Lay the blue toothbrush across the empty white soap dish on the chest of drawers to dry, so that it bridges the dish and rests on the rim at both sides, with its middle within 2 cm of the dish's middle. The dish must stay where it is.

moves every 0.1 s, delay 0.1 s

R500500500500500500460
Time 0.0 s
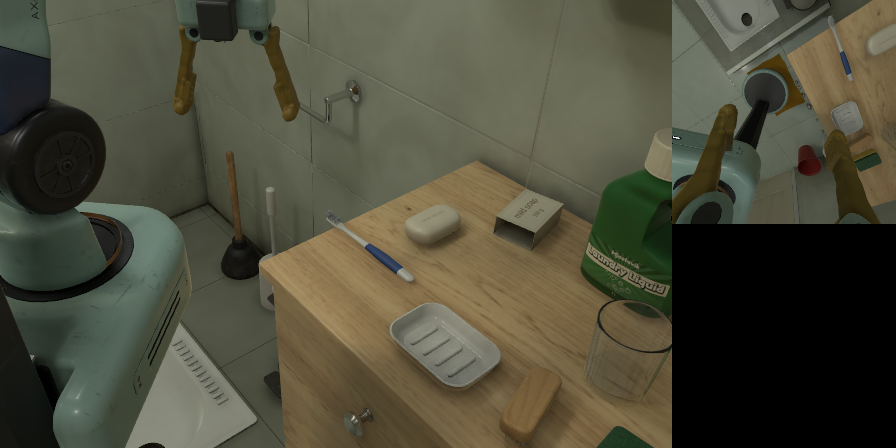C538 R471583407500600500599500488100e444511366

R506505503500499500460
R514513508500496500460
R525523514500491500500
R533531519500486499460
R537535521501483498460
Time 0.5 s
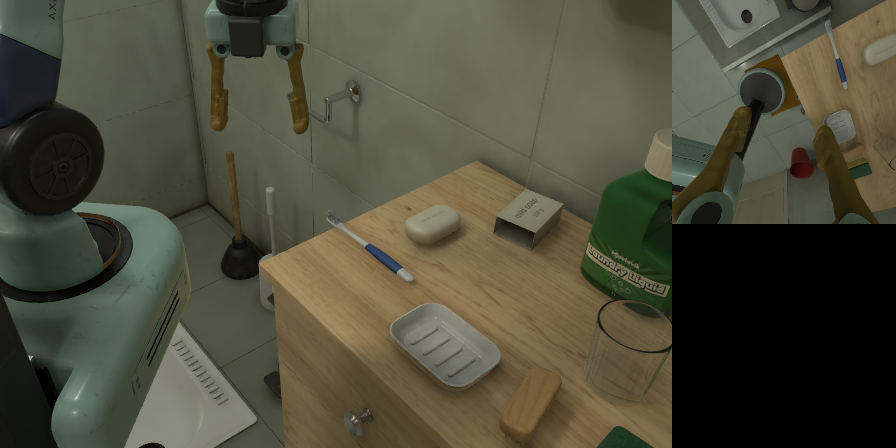C538 R478590411499600499600501498061e449513371

R537537520501482498471
R536538520501482497500
R535539520501482497500
R534540519502482498500
R533542518502482498500
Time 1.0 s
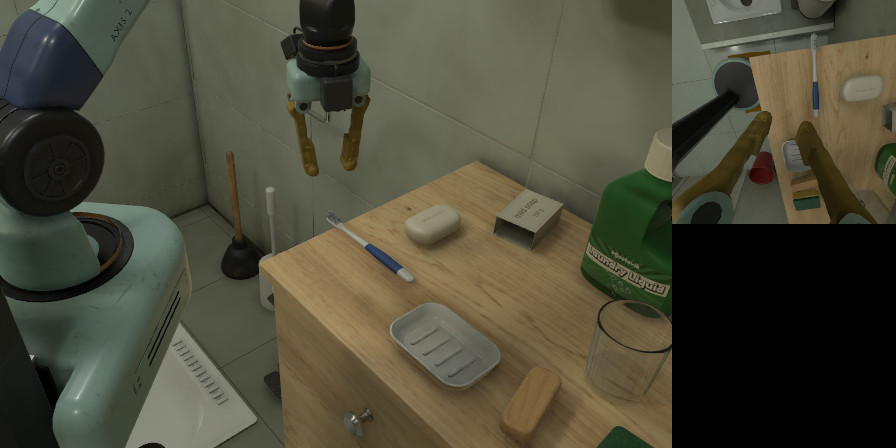C538 R497611422501600500595499530030e465526387

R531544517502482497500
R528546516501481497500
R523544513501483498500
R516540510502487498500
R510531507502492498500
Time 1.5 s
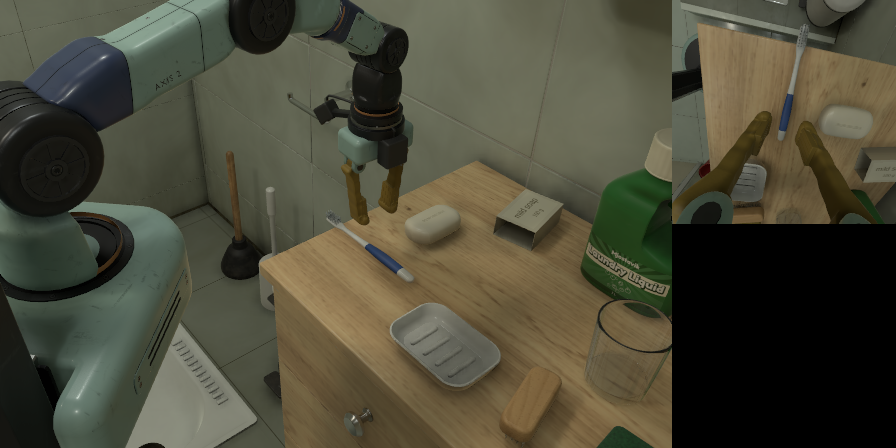C538 R511636430502600502580497559030e478555396

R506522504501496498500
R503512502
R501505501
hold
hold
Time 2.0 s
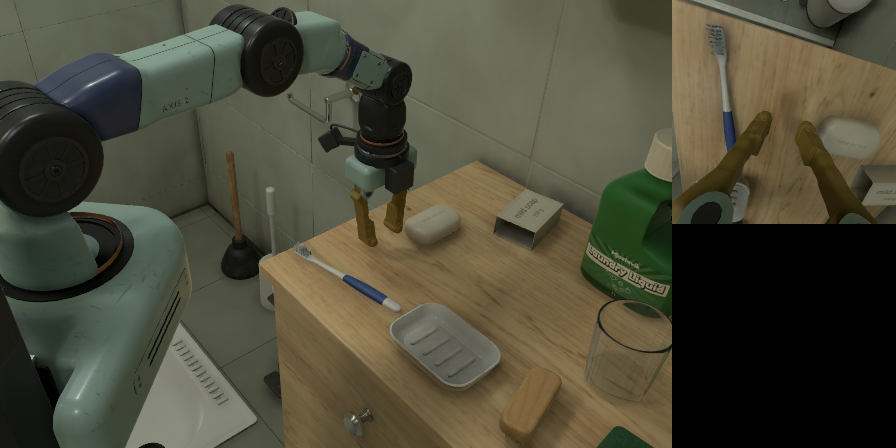C538 R513642431504600502578496562030e478561397

hold
hold
R496499490500498501500
R491499479500496501500
R485497468499493501500
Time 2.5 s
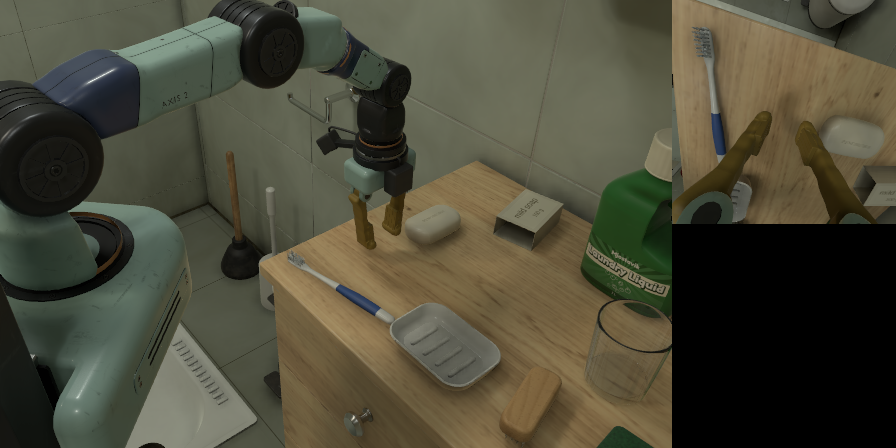C538 R511642427503600503576496564030e479555395

R482496461498491502500
R482496462498492502500
R485498468498493502500
R489501478
R494504487498498501500
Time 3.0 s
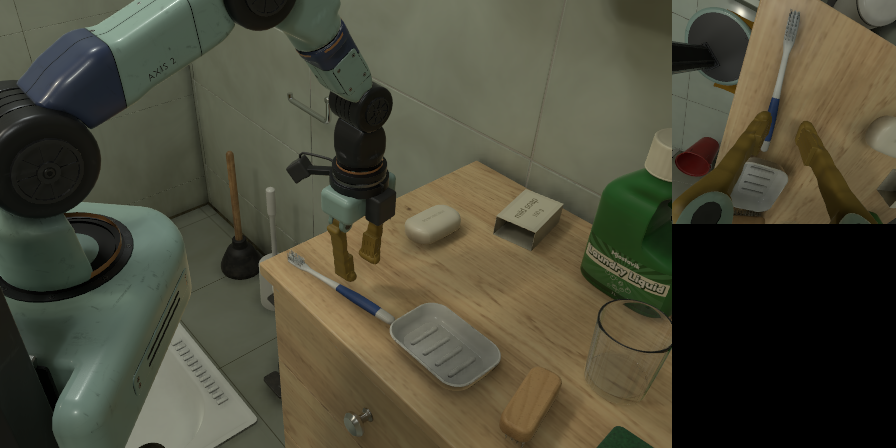C538 R504641410501600501568499574030e478542389

R497503494499499501500
hold
hold
hold
R500510499499500500500
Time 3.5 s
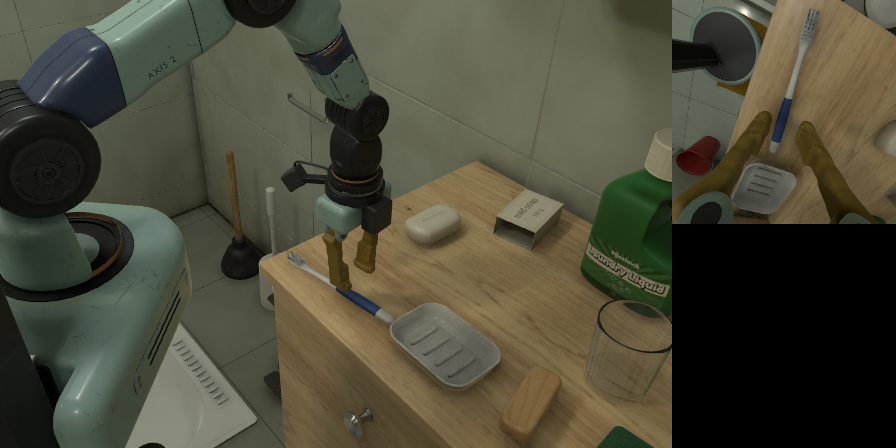C538 R503642408500600501567500574030e479542389

R500519499
R500521500
R500517501
R500511500
R500507500
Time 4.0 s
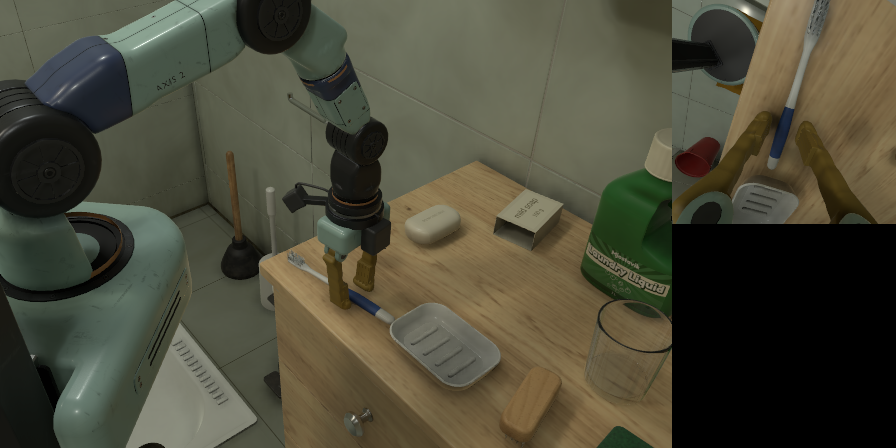C538 R503650408500600499567501574030e481549391

hold
R500502500500500500481
hold
hold
hold
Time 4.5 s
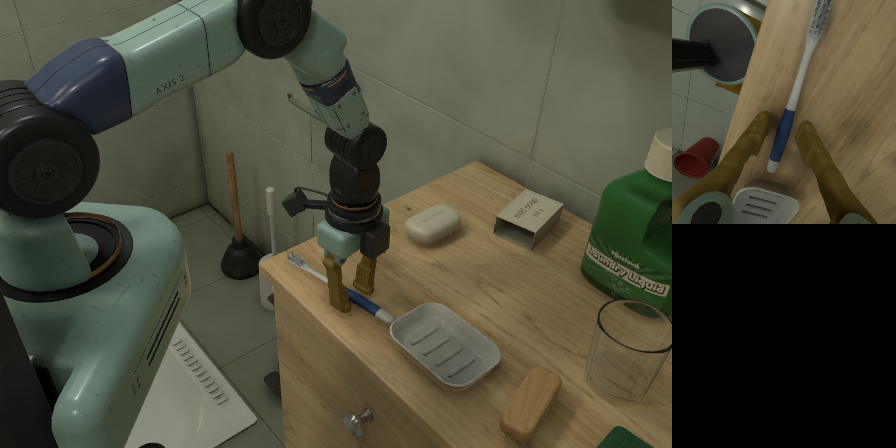C538 R503651408500600500567500574030e481549391

hold
hold
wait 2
R500491500500500500497
R500480500500502500497
R502471498500508500497
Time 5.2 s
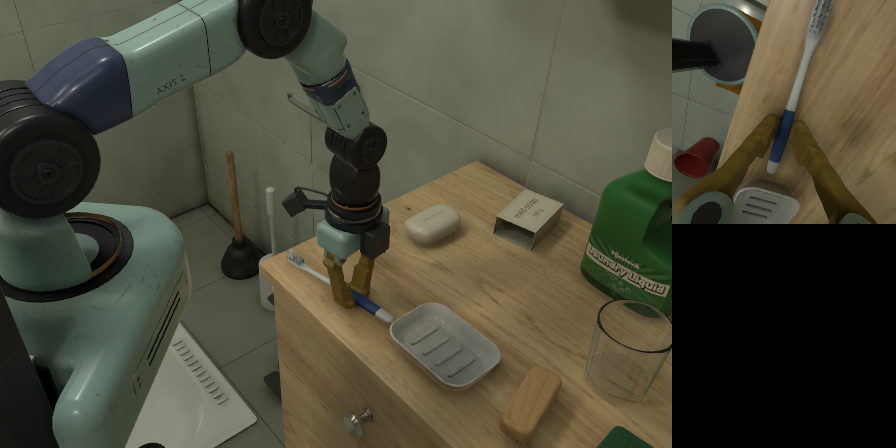C538 R503648408500600500567500574014e480546390

R503470496500514500500
R505477493500518500500
R507487491499519501500
R509493490499519501500
R509496490500519500500
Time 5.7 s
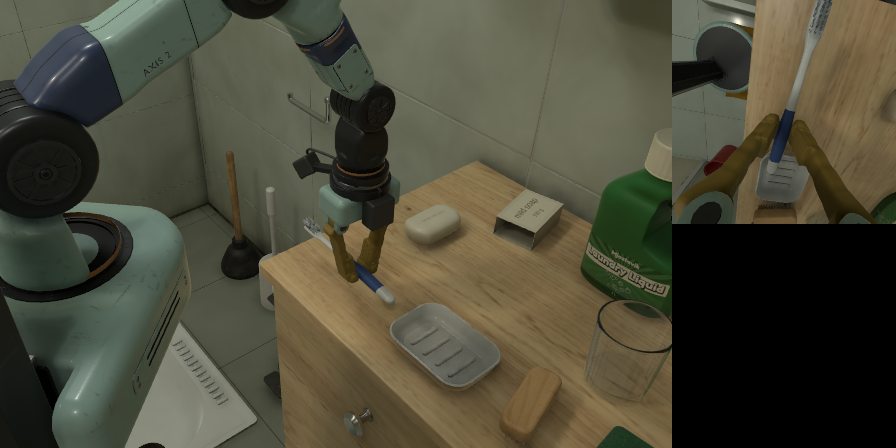C538 R505637405500600500583500555014e479539387

R509497489500519499497
R509498489500519499497
R509498489500519500497
R509499489499519500500
R509500489499518500500
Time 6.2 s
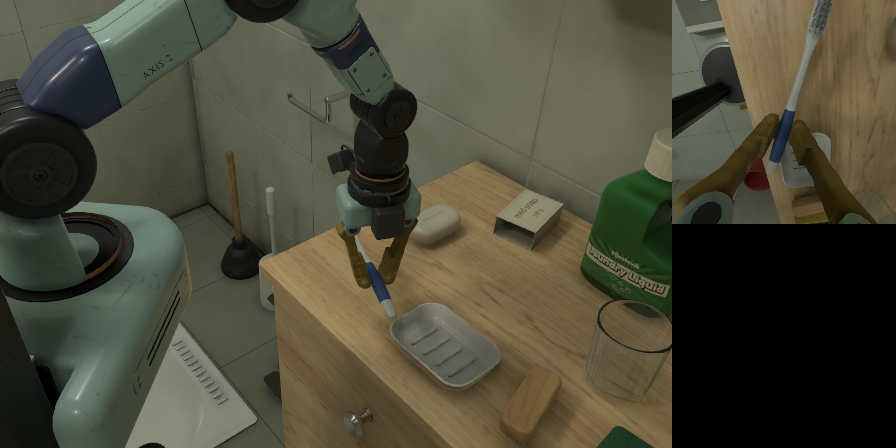C538 R510636400500600500597500523014e481539383

R509500489500518500500
R509500489500519500500
R509500488500519500500
R509500488500519499500
R509500489499518499500
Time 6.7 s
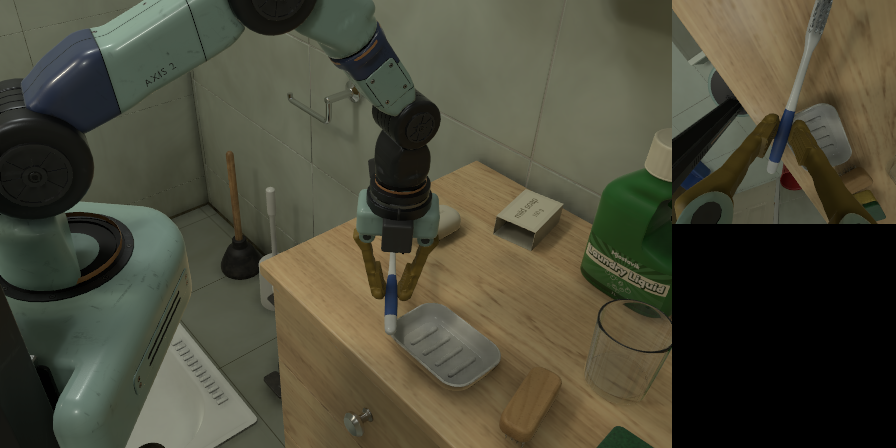C538 R515636394499600500599501488014e484540379

R509500489499518500500
R509500489500519500500
R509501489500519500497
R509501489500518500500
R509502489500518500500
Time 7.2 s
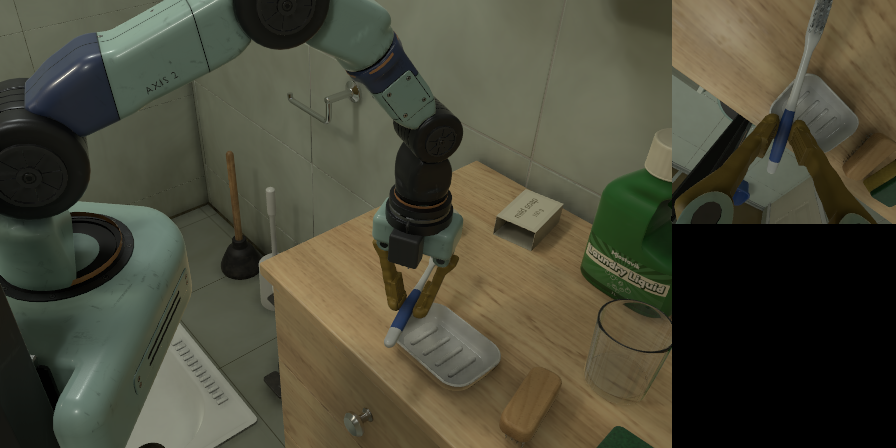C538 R520636387500600500588501452014e486542374

R509503489499519500500
R509504490499519499500
R508506490500518499500
R507508492500514500500
R505510495500510500500
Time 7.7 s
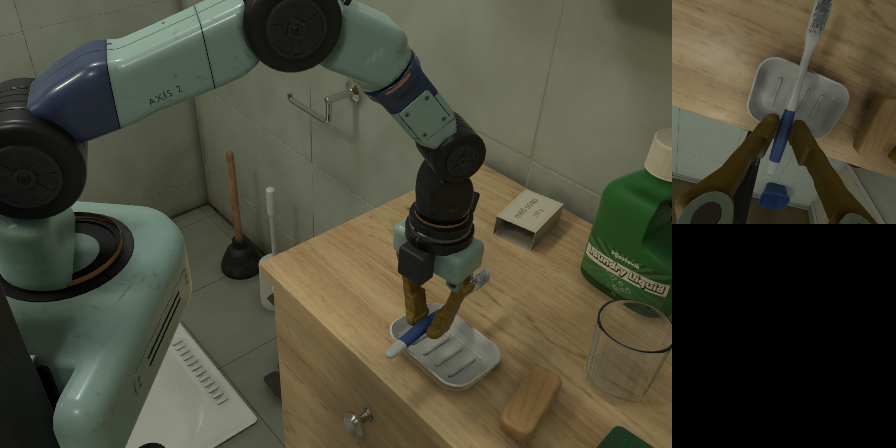C538 R525638382500600500567500426014e489545372

R502507497
hold
R500499500500500500497
R500499501500500500497
R500500500
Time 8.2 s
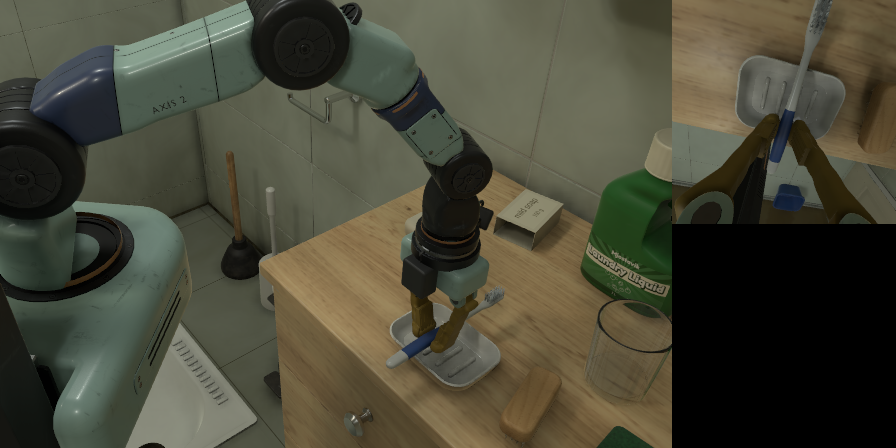C538 R525641381500600500562500422014e490547371

hold
hold
hold
R501506501
R501512501499500499500
R500511501
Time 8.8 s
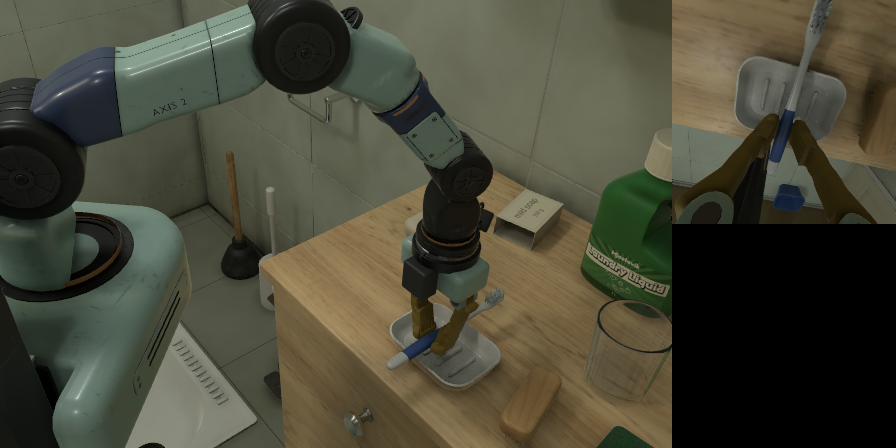C538 R526642381500600500562500422014e490548371

R500507500
hold
R500501500
R500500500500500500497
hold
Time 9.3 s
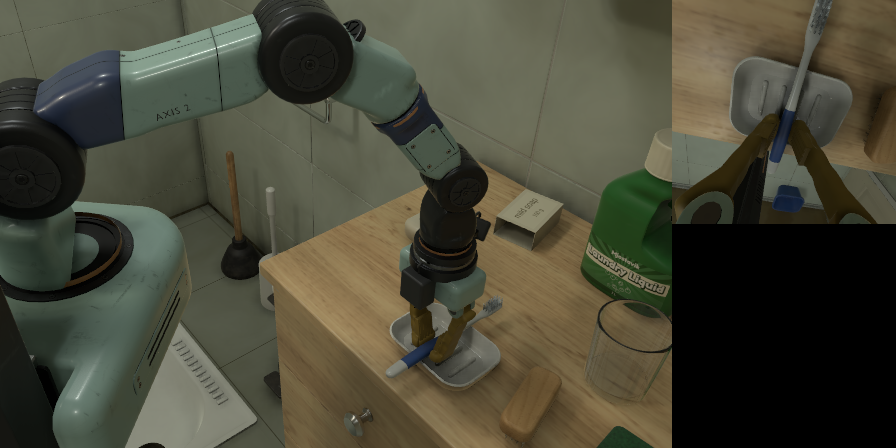C538 R526645381501600499562499422014e491550372

R501500500500500500497
hold
R500500500
hold
hold
R500500500500500500511
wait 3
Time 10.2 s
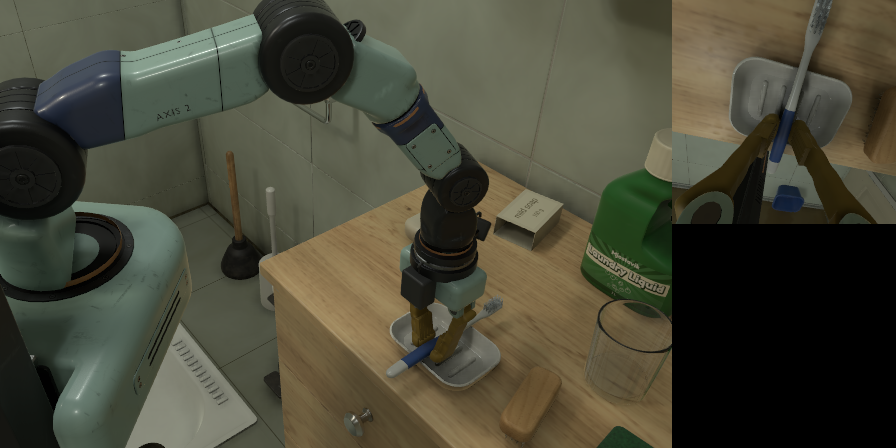C538 R526645381500600499562499422014e491550372

hold
hold
R500498500
R500488500
R500475500500500500525
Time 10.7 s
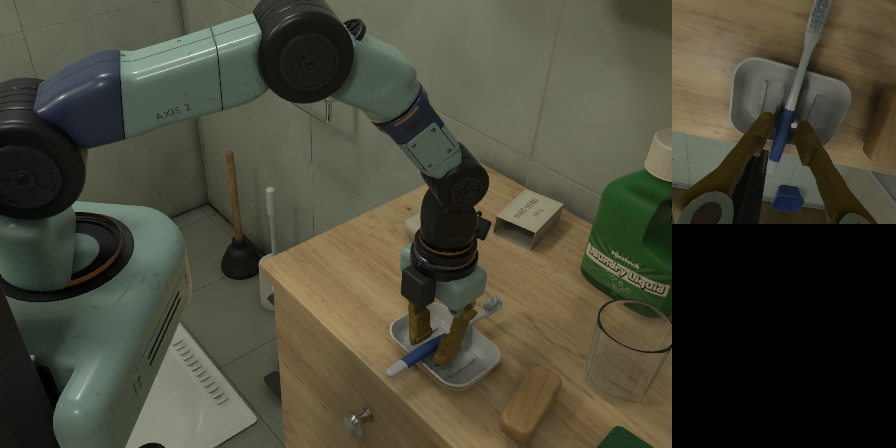C538 R526643381501600499562499422025e490549372

R500461500
R500452500
R499455500
R499465500
R500481500
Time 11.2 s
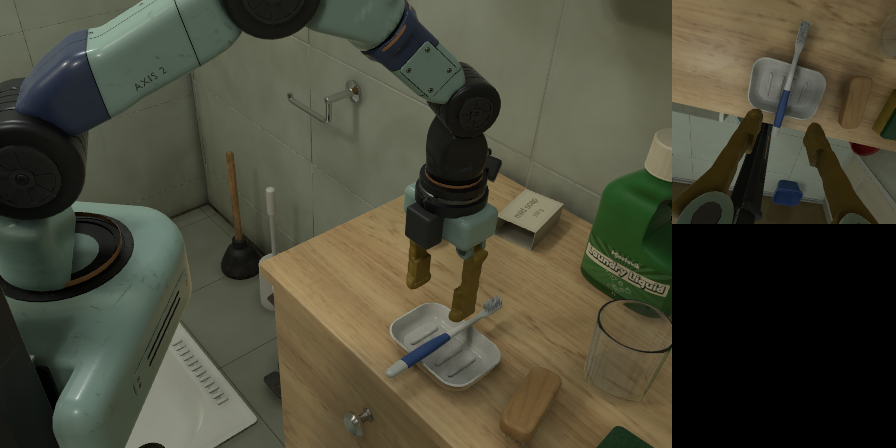C538 R526623381501600500562499422050e485537370

R500494500
hold
hold
hold
hold
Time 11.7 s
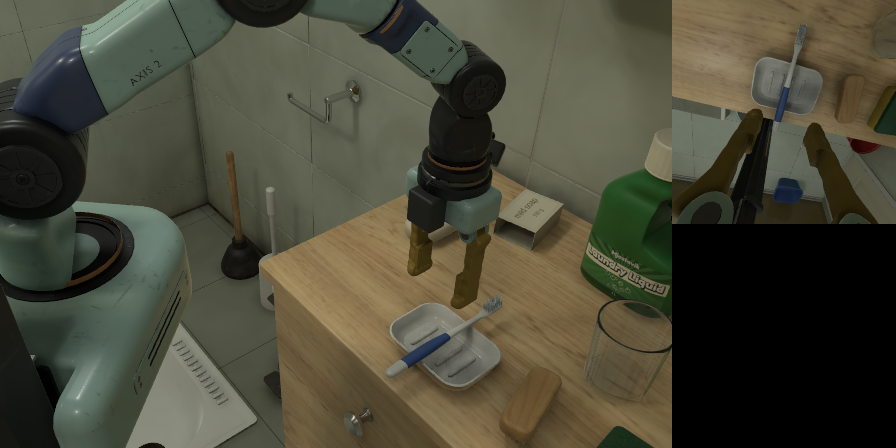C538 R526620381501600499562499422050e484534370

hold
hold
hold
hold
hold
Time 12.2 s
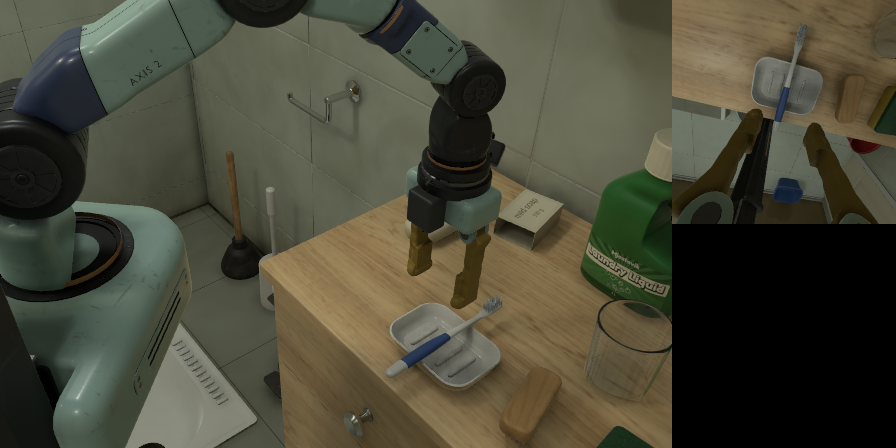C538 R526620381500600499562499422050e484534370

done
